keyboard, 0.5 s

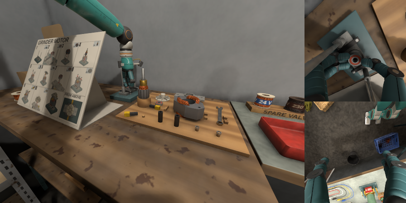R 393 0 -202, 0 100 0, -71 0 70, 126, tips 0 -75 146, 12 74 147, -12 74 147. L -119 150 545, 1 100 0, 48 -1 -88, 23, tips 0 21 130, 12 -19 131, -12 -19 131. Base. Head 44 23. Camera 194, 0 38 92, 100 0 0

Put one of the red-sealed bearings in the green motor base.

L> f7 x15 thumb 0 -10 -6 index 0 9 -5 middle 0 9 -5
